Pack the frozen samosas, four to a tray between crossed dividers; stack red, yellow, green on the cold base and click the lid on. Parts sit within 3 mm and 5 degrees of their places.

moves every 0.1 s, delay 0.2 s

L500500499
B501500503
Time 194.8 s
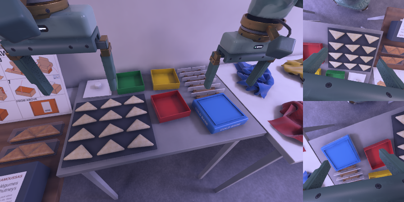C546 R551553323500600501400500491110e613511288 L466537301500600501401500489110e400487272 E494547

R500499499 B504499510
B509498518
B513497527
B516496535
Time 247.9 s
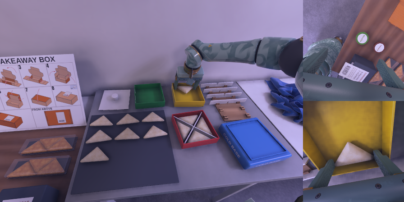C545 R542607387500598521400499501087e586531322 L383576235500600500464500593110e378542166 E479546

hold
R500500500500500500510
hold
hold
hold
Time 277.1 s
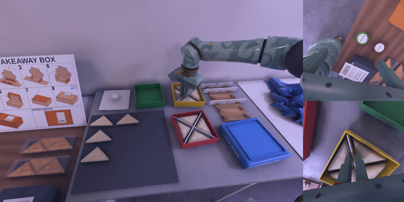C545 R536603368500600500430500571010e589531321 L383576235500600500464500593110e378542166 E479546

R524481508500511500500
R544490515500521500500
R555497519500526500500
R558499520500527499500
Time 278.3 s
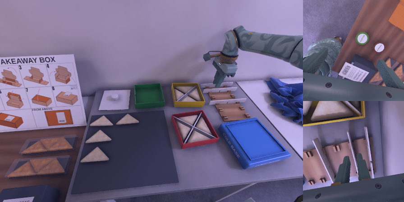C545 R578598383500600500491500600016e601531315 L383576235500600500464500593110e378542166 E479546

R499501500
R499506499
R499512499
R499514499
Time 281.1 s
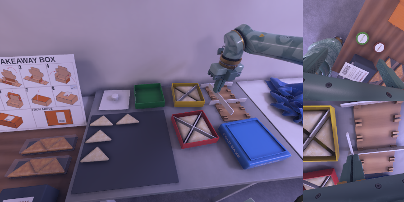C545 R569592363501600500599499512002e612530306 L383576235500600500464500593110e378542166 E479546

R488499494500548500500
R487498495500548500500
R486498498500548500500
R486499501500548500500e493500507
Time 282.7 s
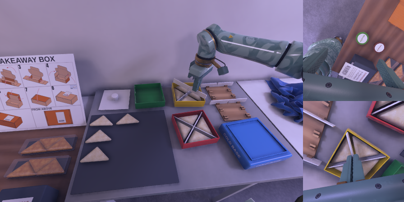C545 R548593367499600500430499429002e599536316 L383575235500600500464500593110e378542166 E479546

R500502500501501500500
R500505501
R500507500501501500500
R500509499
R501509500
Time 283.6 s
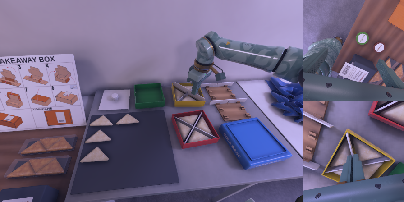C545 R548598368499600501428500430002e599539316 L383575235500600500464500593110e378542166 E479546

R500508500
R500505500
hold
hold
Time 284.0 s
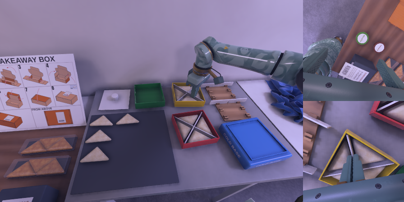C545 R548602368500600501428500430002e599540316 L383575235500600500464500593110e378542166 E479546

hold
R500499499500500500510
R500499499500500500508
hold
hold
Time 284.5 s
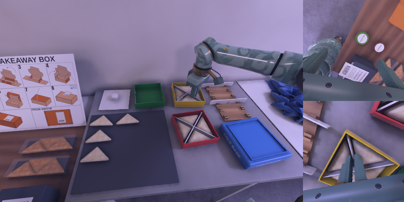C545 R548602368499600501428500430012e599541316 L383575235500600500464500593110e378542166 E479546

R500494500
R500484500e500490500
R490480493501492501540e501488500
R472484480502480502540
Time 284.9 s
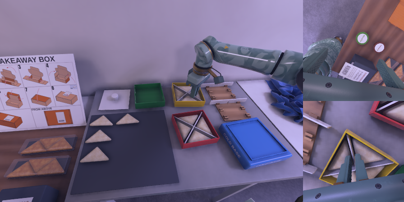C545 R548601368500600501428500430010e599540316 L383575235500600500464500593110e378542166 E479546

R459492471502471503540
R454496468501467504540
R451499466501465505540
R452499466500466505519
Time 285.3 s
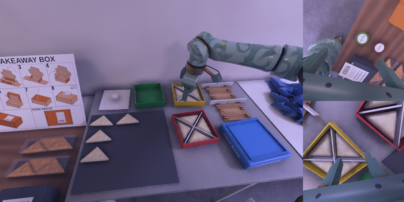C545 R535595358496600503455501411064e598537316 L383575235500600500464500593110e378542166 E479546

R451499465500466505500
R451500465500465505500
R452500464499466505500
R452499463498466505500e467501511
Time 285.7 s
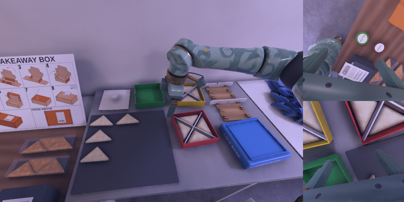C545 R513595344488599500506501400097e590538321 L383575235500600500464500593110e378542166 E479546

R453499464497465505500e462499511
R453499464497465505500
R453499464497466504500
R453499464497466504500
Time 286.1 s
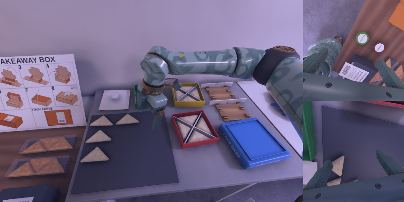C545 R492595328485598489556500417097e575539326 L383576235500600500464500593110e378542166 E479546

R455499464496466503500
R455499465496466503500
R456500466496467502500
R458501467496468502500
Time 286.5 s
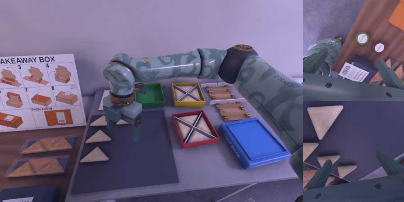C545 R472595312490597477591499458097e553539328 L383575235500600500464500593110e378542166 E479546

R465502472497474501500
R476504480498482501500
R487504489499489501500
R495502496
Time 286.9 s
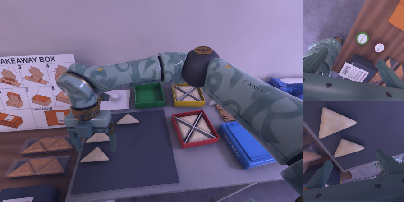C545 R455596298501595469600499500097e529538323 L383576235500600500464500593110e378542166 E479546

hold
hold
R500507500
R500515500
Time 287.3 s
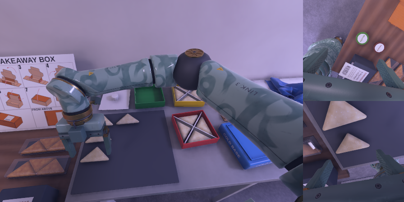C545 R453597297503595469600500507097e523538320 L383575235500600500464500593110e378542166 E479546

R500519499
R500519499
R500516499
R500512500501500501500
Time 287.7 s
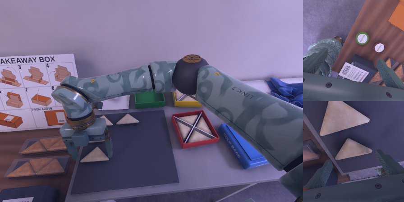C545 R453604297503595469600500507097e523542320 L383575235500600500464500593110e378542166 E479546

R500507500
R501502500
hold
hold
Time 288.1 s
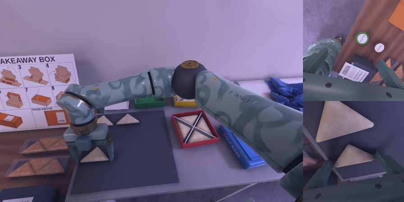C545 R452608297502595469600500507097e523545319 L383575235500600500464500593110e378542166 E479546

hold
hold
R500499500500500500487
hold
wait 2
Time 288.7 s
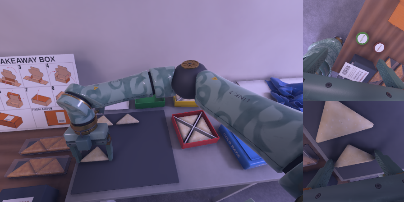C545 R452608297502595469600500507090e523545319 L383575235500600500464500593110e378542166 E479546

R500493500
R500482500
R505477506500492500496
R513480518500477500500
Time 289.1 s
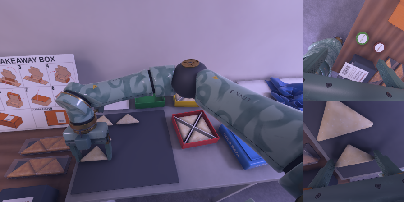C545 R452606297502595470600500507087e523544319 L383575235500600500464500593110e378542166 E479546

R520487528500465500500
R523493534500459500500
R525496538500455500500
R525497539501454500500
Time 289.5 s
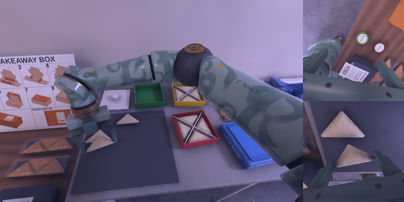C545 R459599306513595472590501544087e523536320 L383576235500600500464500593110e378542166 E479546

R525497539501454500500
R524497540501453500500
R524497540501453500500
R523497540501453500500
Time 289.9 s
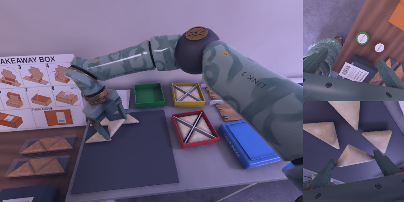C545 R469597323527595487541501591087e523527320 L383575235500600500464500593110e378542166 E479546

R522497540500454500500
R521497539500454500500
R521497539501454500500
R520497539501454500500
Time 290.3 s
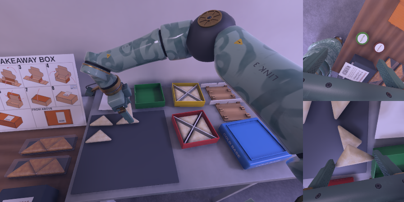C545 R479596341529595508471500596087e529520321 L383576235500600500464500593110e378542166 E479546

R520496538500454500500
R519497537500455500500
R518498536500456501500
R517501533500458501500
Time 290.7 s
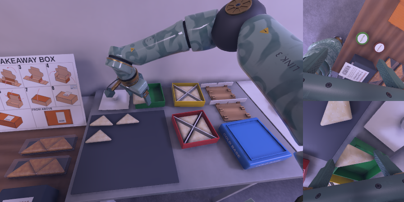C545 R488595358517595526416500554087e541516324 L383575235500600500464500593110e378542166 E479546

R515502528500464500500
R511503520501475500500
R506502511501485500500
R503501504500494500500
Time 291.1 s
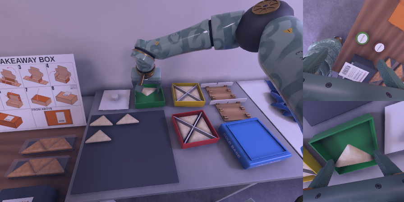C545 R495596371499595531400500498087e555517326 L383575235500600500464500593110e378542166 E479546

hold
hold
R499500507
R498501516
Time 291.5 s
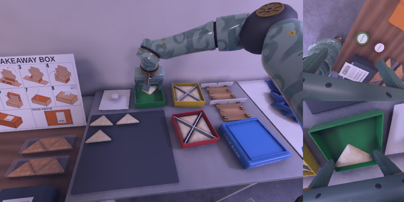C545 R496596373496595531401500489087e558519327 L383575235500600500464500593110e378542166 E479546

R497503521501500500500
R497503523
R498508515501501500500
R500512507
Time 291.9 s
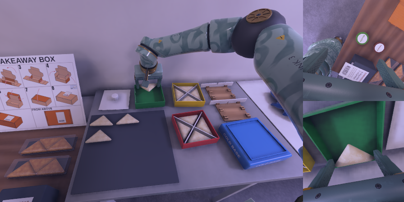C545 R495597381497595531401500489087e555521327 L383575235500600500464500593110e378542166 E479546

R500514503
R500514502
R500513501
R500510501
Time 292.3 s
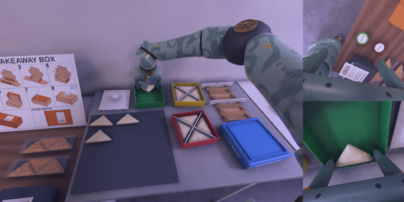C545 R494603384497595531400500490087e552526327 L383575235500600500464500593110e378542166 E479546

R500505500
R500501500
hold
hold
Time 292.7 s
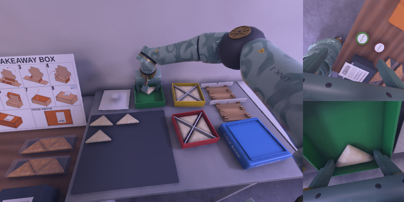C545 R494607385497595532400500490087e550529328 L383575235500600500464500593110e378542166 E479546

R501500499500500500510
hold
R500498500
R500492500
R500486499
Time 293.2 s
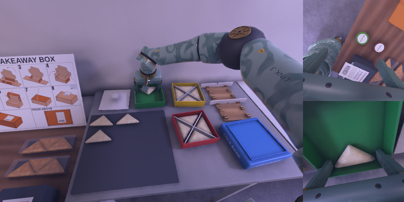C545 R494607385497595531400500490097e551529328 L383575235500600500464500593110e378542166 E479546

R500479498
R499475495499500500500
R493478480496500500500
R486484463493500500500
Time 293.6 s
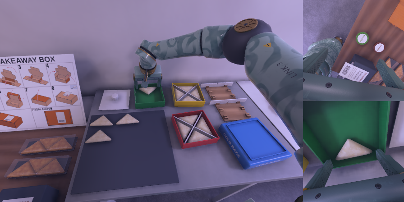C545 R494600384497595531400500490097e552525327 L383575235500600500464500593110e378542166 E479546

R481492451491500499500
R479498445490500499500
R479500443490500499500
R478501443489500499500
